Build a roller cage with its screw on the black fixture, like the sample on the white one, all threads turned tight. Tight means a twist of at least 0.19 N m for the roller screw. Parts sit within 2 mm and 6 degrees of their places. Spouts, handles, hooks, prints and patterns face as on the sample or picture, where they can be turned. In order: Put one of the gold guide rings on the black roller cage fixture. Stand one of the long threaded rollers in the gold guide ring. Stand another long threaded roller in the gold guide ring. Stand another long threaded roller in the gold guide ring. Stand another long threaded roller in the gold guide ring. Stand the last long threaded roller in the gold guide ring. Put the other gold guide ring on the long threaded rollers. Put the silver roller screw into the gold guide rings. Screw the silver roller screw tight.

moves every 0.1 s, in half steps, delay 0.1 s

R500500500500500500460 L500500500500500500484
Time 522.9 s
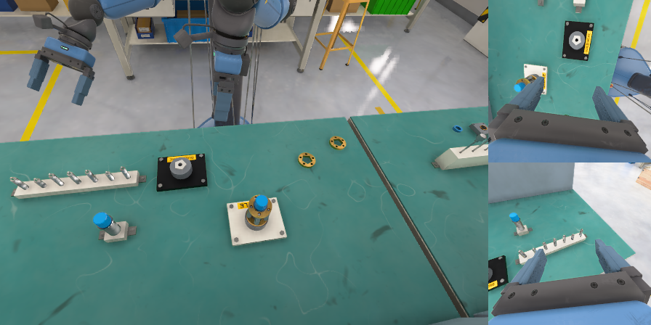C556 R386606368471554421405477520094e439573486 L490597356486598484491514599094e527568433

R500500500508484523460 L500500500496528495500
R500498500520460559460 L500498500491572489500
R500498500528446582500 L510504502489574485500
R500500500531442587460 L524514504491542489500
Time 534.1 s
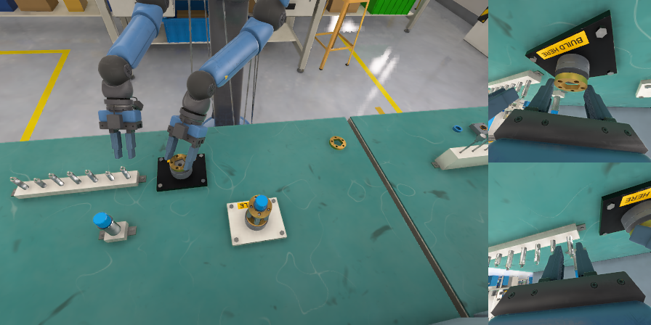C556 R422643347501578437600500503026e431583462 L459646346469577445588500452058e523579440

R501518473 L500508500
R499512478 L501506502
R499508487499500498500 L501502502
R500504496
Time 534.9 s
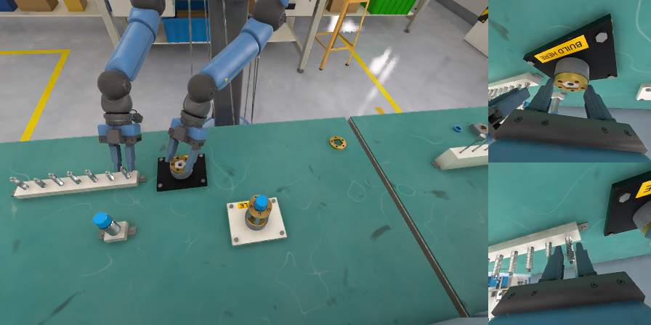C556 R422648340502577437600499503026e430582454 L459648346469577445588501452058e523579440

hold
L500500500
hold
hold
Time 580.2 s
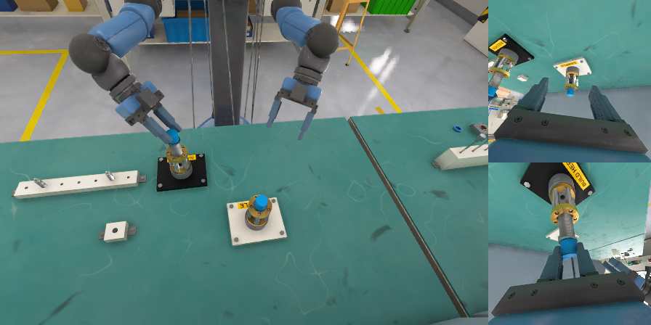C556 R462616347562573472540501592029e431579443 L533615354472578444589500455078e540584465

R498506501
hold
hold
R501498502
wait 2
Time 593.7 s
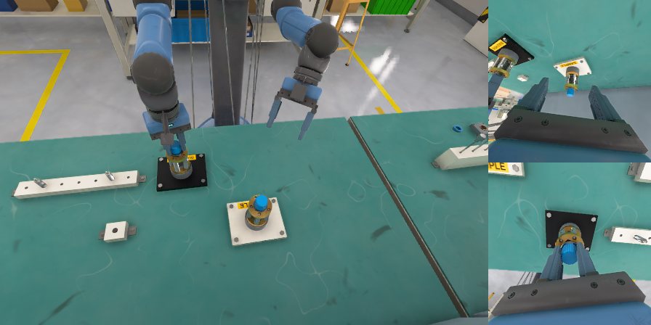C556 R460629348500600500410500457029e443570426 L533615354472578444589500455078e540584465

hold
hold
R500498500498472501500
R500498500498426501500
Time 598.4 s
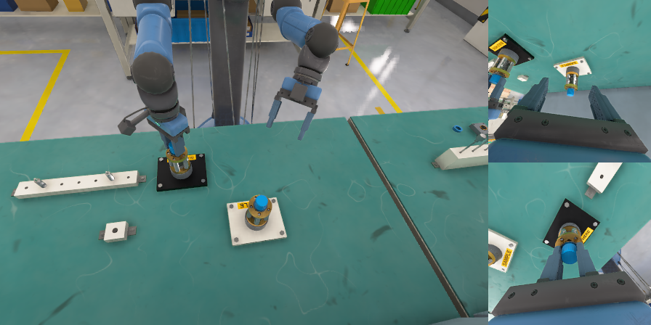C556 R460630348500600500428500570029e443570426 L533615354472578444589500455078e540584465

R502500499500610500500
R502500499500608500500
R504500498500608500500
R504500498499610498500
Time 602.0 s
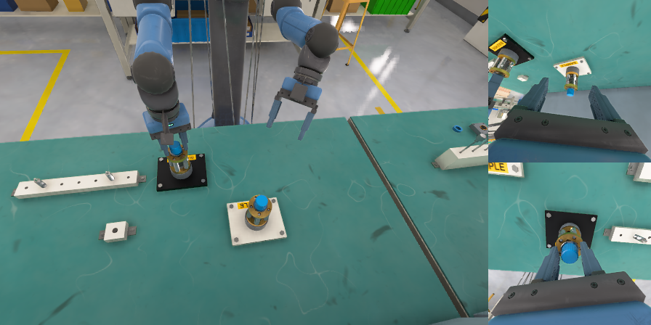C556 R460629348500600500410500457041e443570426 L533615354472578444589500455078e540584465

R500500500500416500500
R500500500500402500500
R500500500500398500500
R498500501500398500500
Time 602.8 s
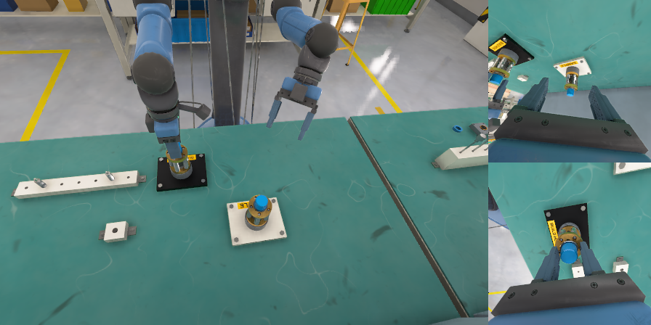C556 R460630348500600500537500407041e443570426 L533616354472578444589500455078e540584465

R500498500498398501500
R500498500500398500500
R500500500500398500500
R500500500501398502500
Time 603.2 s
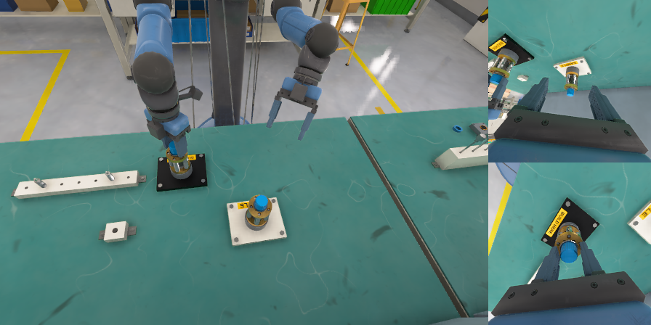C556 R460630348500600499587500452041e443570426 L533616354472578444589500455078e540584465

R500500500501398502500
R500500500500398500500
R500498500500398500500
R500498500500400500500
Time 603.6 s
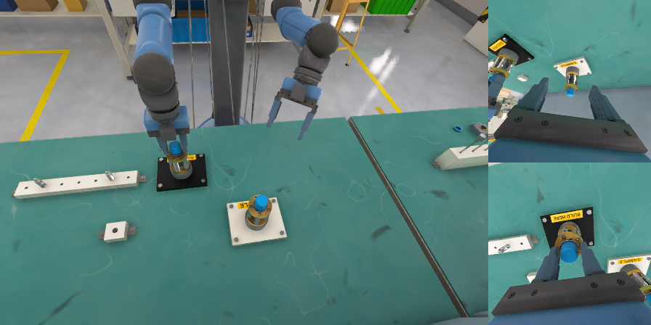C556 R460630348500600500593500537041e443570426 L533616354472578444589500455078e540584465

R500500500500400500500
R501500502500398500500
R500498500500398500500
R500500500500398500500
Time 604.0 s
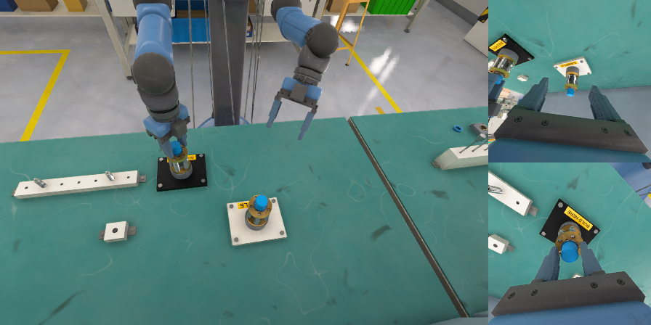C556 R460630348500600500549500587041e443570426 L533616354472578444589500455078e540584465

R500500500498398501500
R500500500498398501500
R501498502500398500500
R500498500500398500500
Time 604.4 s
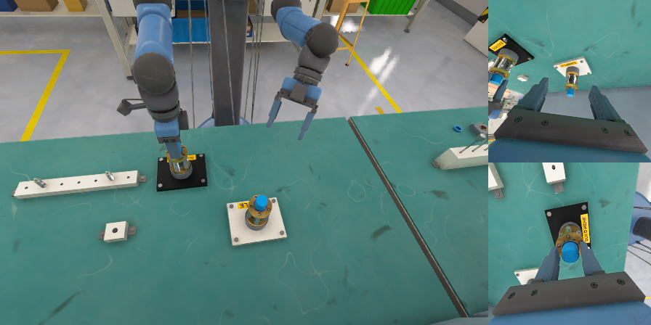C556 R460630348500600500474500596041e443570426 L533616354472578444589500455078e540584465

R500500500500398500500
R498500501500398500500
R500500500500398500500
R500500500498398501500
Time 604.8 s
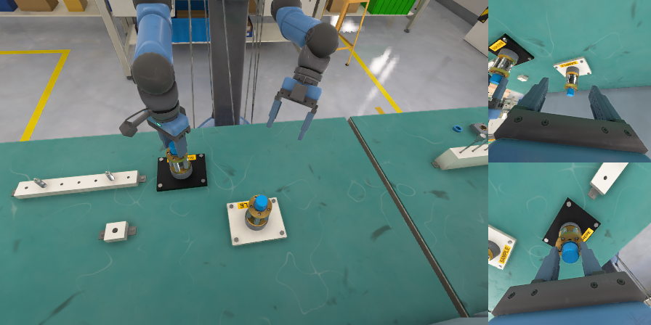C556 R460630348500600500413500550041e443570426 L533616354472578444589500455078e540584465

R500498500498408501500
R501498502500446500500
hold
R500500500500498500500
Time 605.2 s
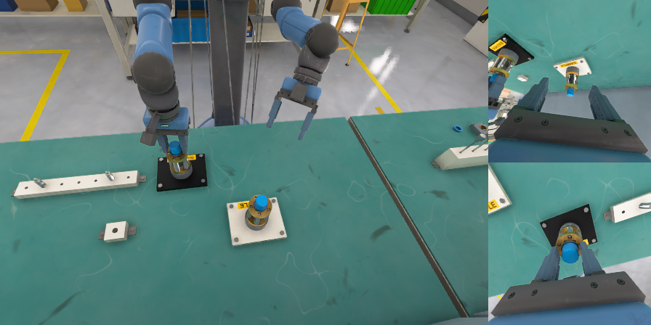C556 R460630348500600500400500499041e443570426 L533616354472578444589500455078e540584465

hold
R500500500500500500460
hold
hold
hold
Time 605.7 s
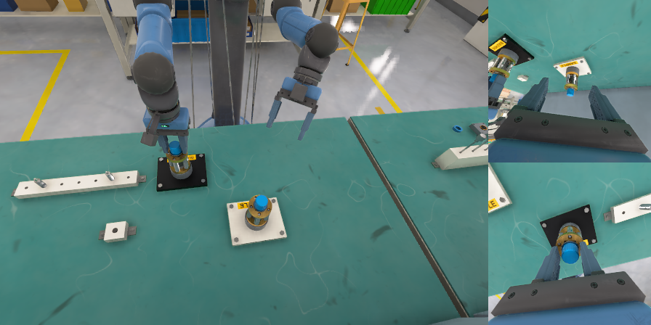C556 R460630348500600500400500498032e443570426 L533616354472578444589500455078e540584465

hold
hold
R501498502500510500500
R501498502500552500500
R501500502500592500500
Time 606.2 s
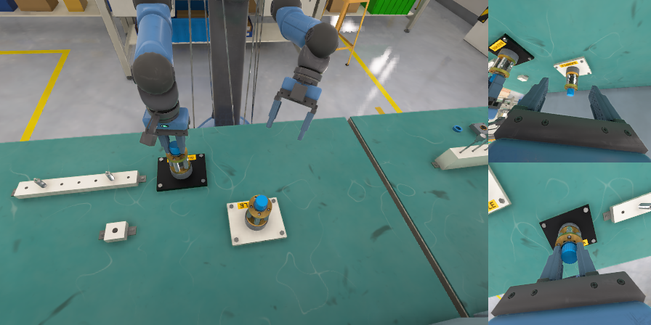C556 R460630348500600500400500501029e443570426 L533616354472578444589500455078e540584465

R503500501500606500500
R503498501500608500500
R503498501500610500500
R503498501499610498500
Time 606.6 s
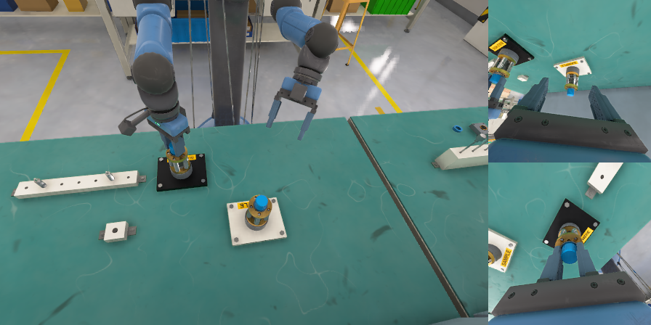C556 R460630348500600500428500569029e443570426 L533615354472578444589500455078e540584465

R502498499499610498500
R504498498499610498500
R504498498499610498500
R504498498499610498500
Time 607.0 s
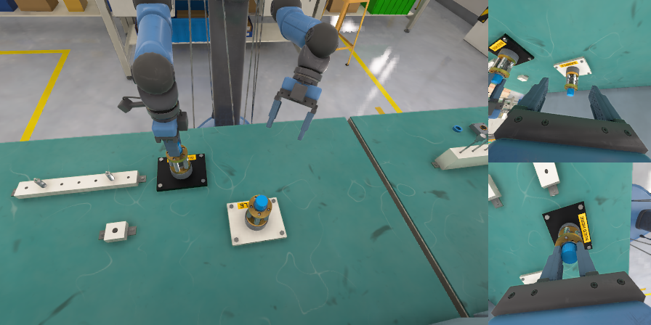C556 R460630348500600500504500600029e443570426 L533615354472578444589500455078e540584465

R504498498499610498500
R504498498499610498500
R503498497499610498500
R503498497499610498500
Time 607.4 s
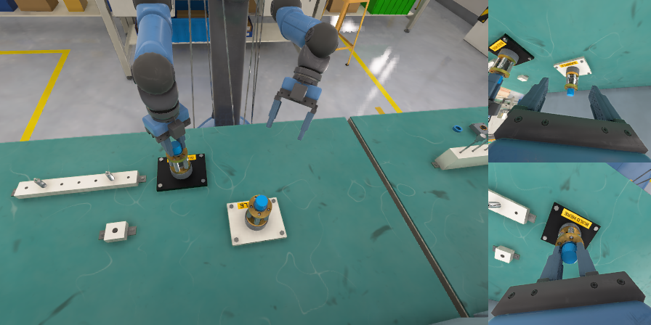C556 R460630348500600500583500556029e443570426 L533615354472578444589500455078e540584465

R503498497497610499500
R503498497498610501500
R503498497498610501500
R501498497498610501500
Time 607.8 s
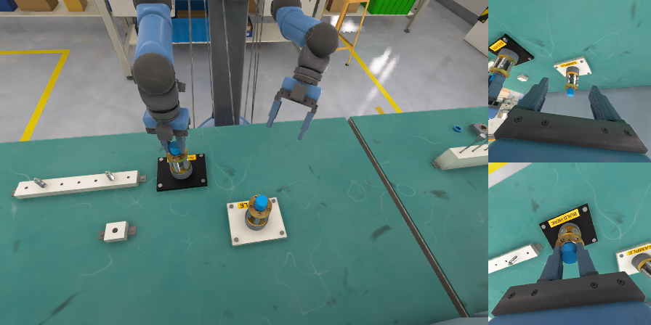C556 R460630348500600500599500486029e443570426 L533615354472578444589500455078e540584465

R500498496498610501500
R500498496498610501500
R500498496498610501500
R499498498500610500500
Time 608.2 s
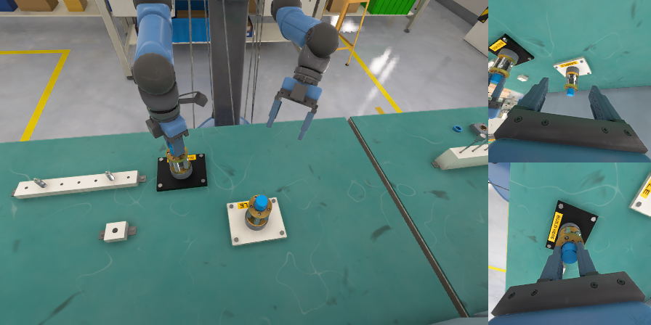C556 R460630348500600500556500417029e443570426 L533615354472578444589500455078e540584465

R499498498500610500500
R499498498500608500500
R499498498500608500500
R499498498500610500500
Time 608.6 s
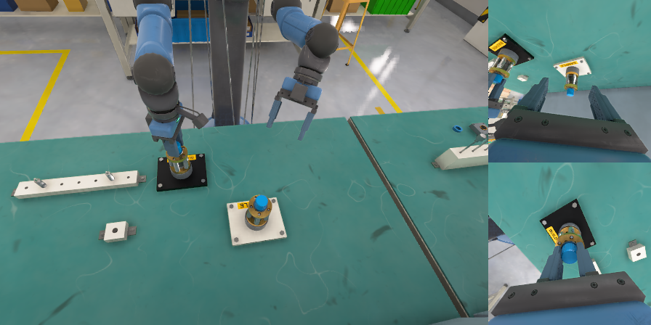C556 R460630348500600500466500406029e443570426 L533616354472578444589500455078e540584465

R500498500500610500500
R500498500500600500500
R500498500500558500500
R500498500500518500500
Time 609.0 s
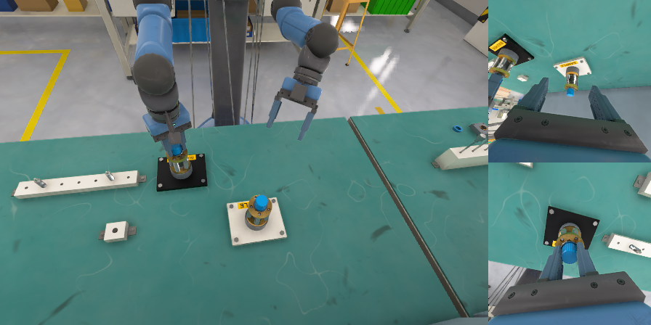C556 R460630348500600500413500451029e443570426 L533616354472578444589500455078e540584465

hold
hold
R500498500500500500512
hold
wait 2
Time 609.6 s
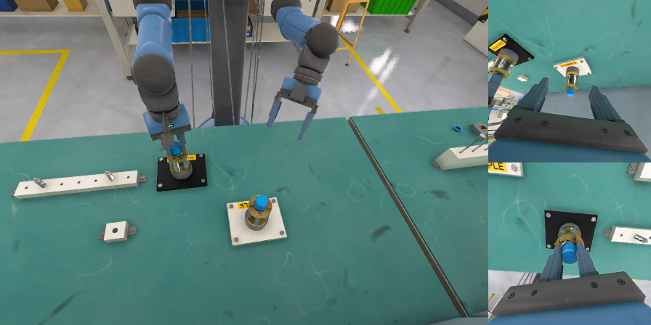C556 R460630348500600500409500458029e443570426 L533616354472578444589500455078e540584465

hold
hold
R501500502500490500500
R501500502500452500500
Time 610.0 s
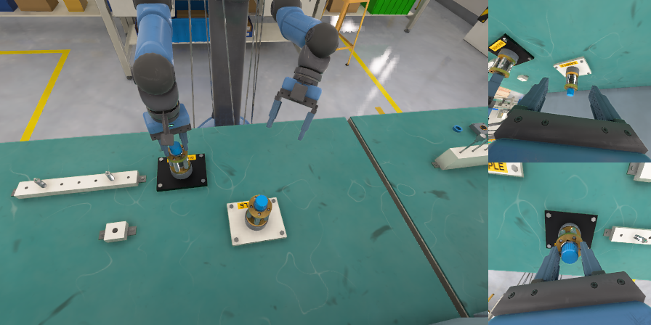C556 R460630348500600500410500457041e443570426 L533616354472578444589500455078e540584465

R500500500500416500500
R500500500500402500500
R500498500500398500500
R500498500500398500500
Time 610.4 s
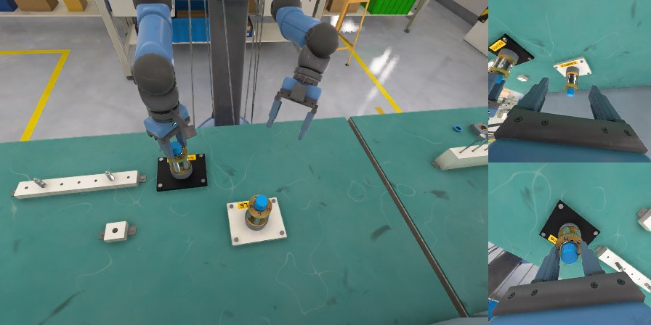C556 R460630348500600500452500412041e443570426 L533616354472578444589500455078e540584465

R500500500500398500500
R498500501500398500500
R498500501500398500500
R500500500500398500500
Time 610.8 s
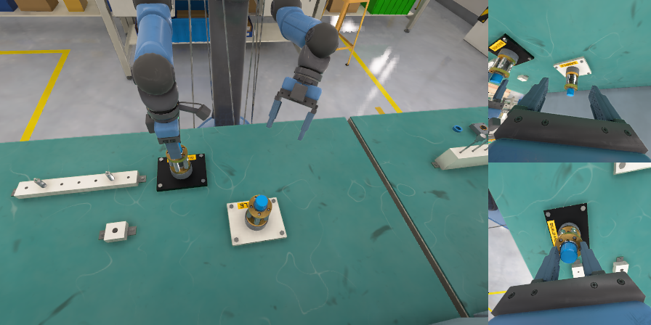C556 R460630348500600500537500407041e443570426 L533616354472578444589500455078e540584465

R501500502500398500500
R501498502498398501500
R500498500498398501500
R500500500500398500500
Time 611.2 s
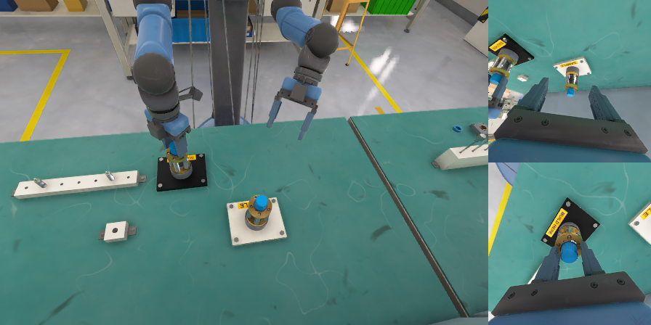C556 R460630348500600499587500452041e443570426 L533616354472578444589500455078e540584465

R500500500500398500500
R500500500500398500500
R500500500501398502500
R500498500501398502500
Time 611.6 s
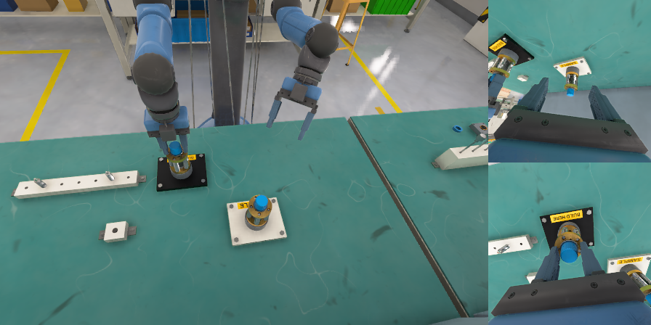C556 R460630348500600500593500537041e443570426 L533616354472578444589500455078e540584465

R500498500500398500500
R500500500500398500500
R500500500500398500500
R500498500500398500500
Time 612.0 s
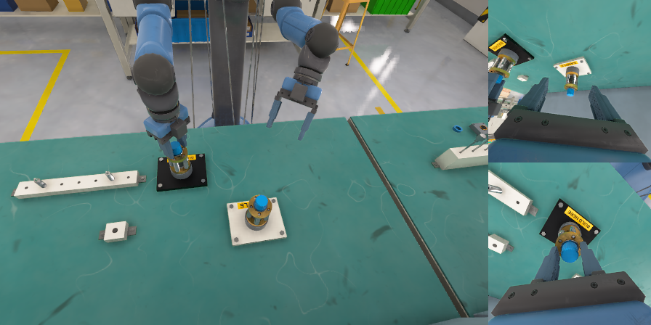C556 R460630348500600500549500587041e443570426 L533616354472578444589500455078e540584465

R500498500500398500500
R501500502498398501500
R501500502498400501500
R500500500500398500500
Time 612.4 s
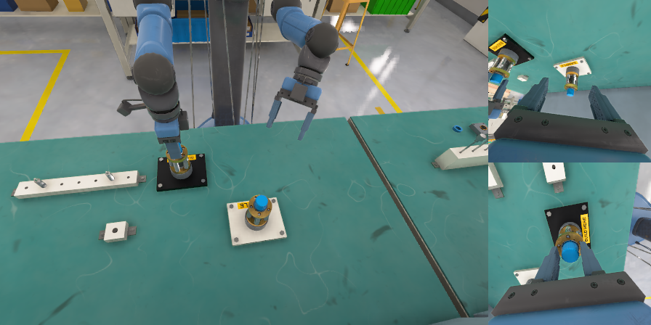C556 R460630348500600500473500596041e443570426 L533616354472578444589500455078e540584465

R500498500500398500500
R498500501500398500500
R500500500500398500500
R500500500500398500500
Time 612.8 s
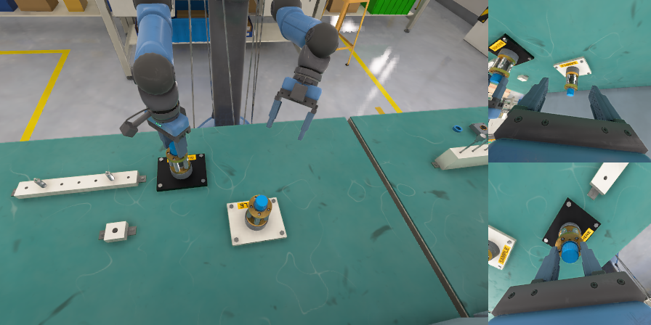C556 R460630348500600500413500550041e443570426 L533616354472578444589500455078e540584465

R500498500500408500500
R500500500500446500500
R500500500
R500500500500498500500
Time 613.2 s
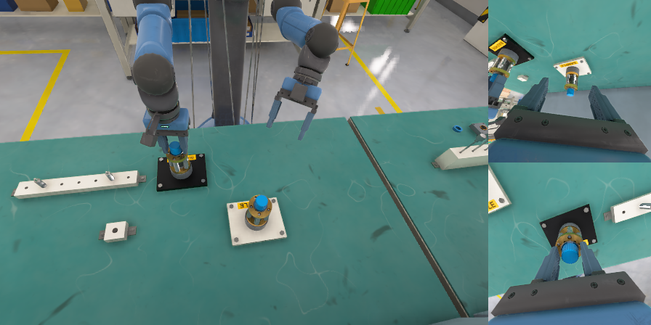C556 R460630348500600500400500499041e443570426 L533616354472578444589500455078e540584465

hold
R500498500500500500483
hold
hold
hold
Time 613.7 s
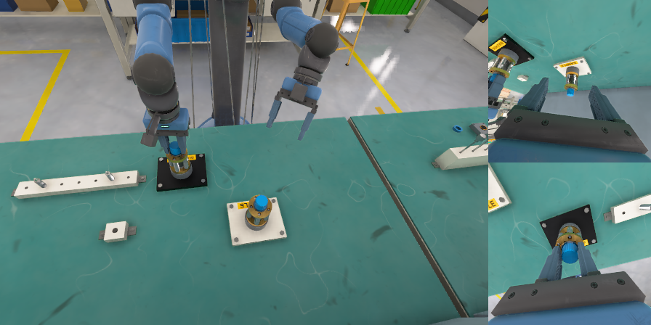C556 R460630348500600500400500498029e443570426 L533616354472578444589500455078e540584465

R501500502
hold
R501500502500510500500
R501500502500550500500
R501500502500588500500
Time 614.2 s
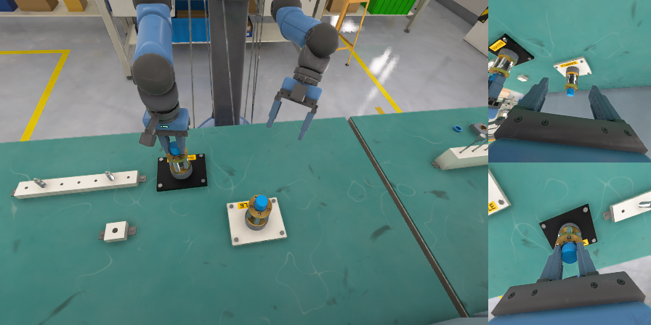C556 R460630348500600500400500507029e443570426 L533616354472578444589500455078e540584465

R501500502500604500500
R503500501500608500500
R503500501500606500500
R503500501500606500500
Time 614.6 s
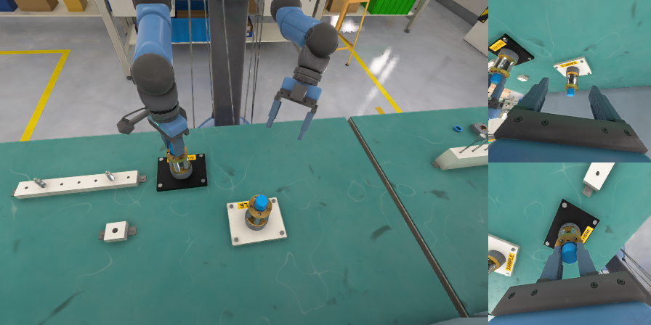C556 R460630348500600500434500575029e443570426 L533615354472578444589500455078e540584465

R503500501500608500500
R504500500500608500500
R504500498500606500500
R504500498500606500500
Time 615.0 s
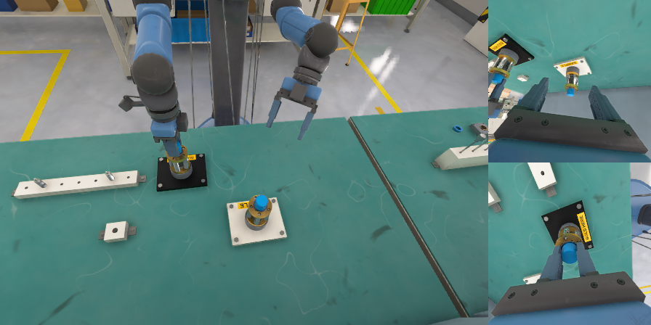C556 R460630348500600500509500600029e443570426 L533615354472578444589500455078e540584465

R504500498500608500500
R504500498500608500500
R503500497500608500500
R503500497500608500500
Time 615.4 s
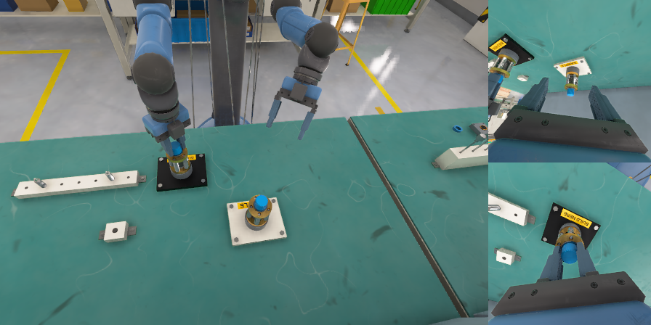C556 R460630348500600500579500562029e443570426 L533615354472578444589500455078e540584465

R503500497500606500500
R503500497500606500500
R502500495500608500500
R502500495500608500500
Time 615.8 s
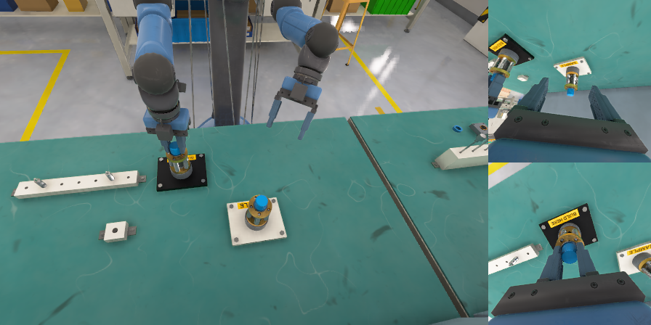C556 R460630348500600500599500485029e443570426 L533615354472578444589500455078e540584465

R500500496500606500500
R500500496500606500500
R500500496500608500500
R500500496500608500500
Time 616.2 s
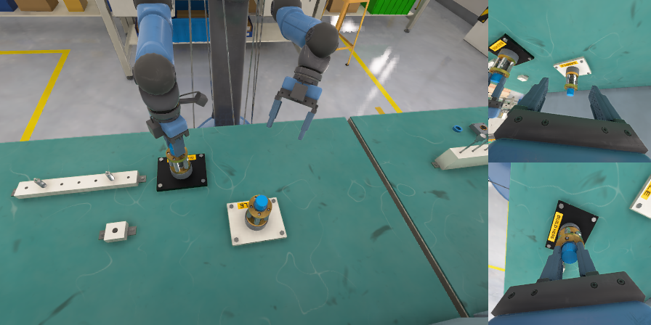C556 R460630348500600500557500418029e443570426 L533615354472578444589500455078e540584465

R498500496500608500500
R499500498500608500500
R499500498500606500500
R499500498500602500500
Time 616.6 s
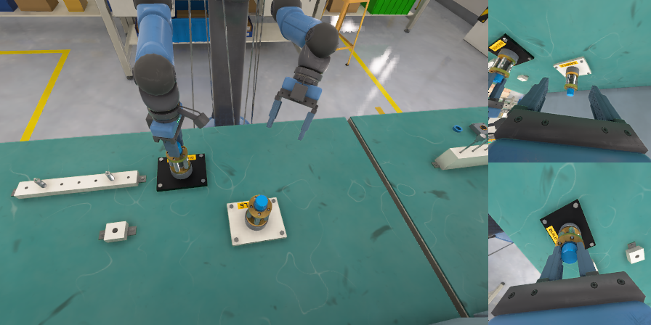C556 R460630348500600500479500402029e443570426 L533616354472578444589500455078e540584465

R499500498500582500500
R498500501500562500500
R498500501500546500500
R500498500500536500500
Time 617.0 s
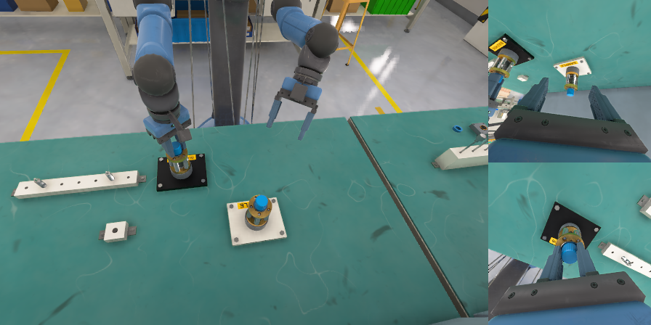C556 R460630348500600500430500429029e443570426 L533616354472578444589500455078e540584465

R500498500500530500500
R500498500500522500500
R500498500500512500500
R500498500500510500500
